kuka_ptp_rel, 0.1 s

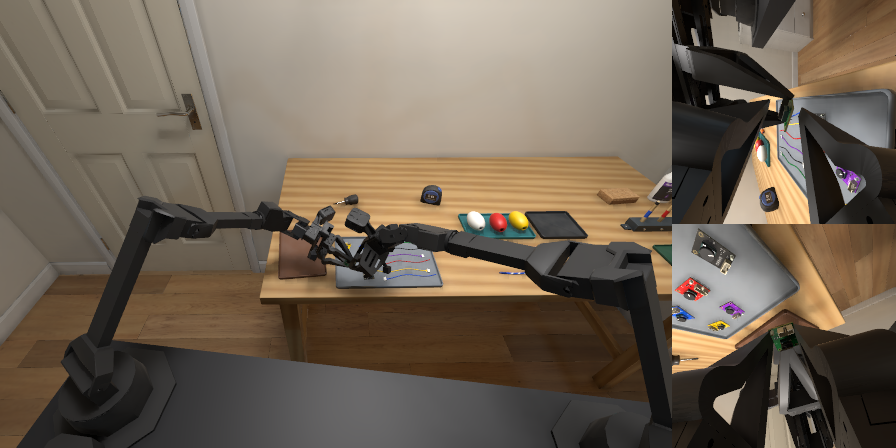R joints 50 35 78 25 33 -38, 423 29 95, 20 59 -78, -95 32 0, 21. L joints 30 43 81 79 68 -37, 431 40 93, -28 -89 -36, 22 30 -93, 29. Camera -124 10 714, 74 9 -66, 12 -99 0

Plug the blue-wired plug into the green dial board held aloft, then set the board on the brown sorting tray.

R: GRIP(18.3)
L: PTP_REL {A1 -0.02, A2 0.15, A3 -0.23, A4 -0.01, A5 0.13, A6 0.07}
L: GRIP(4.8)
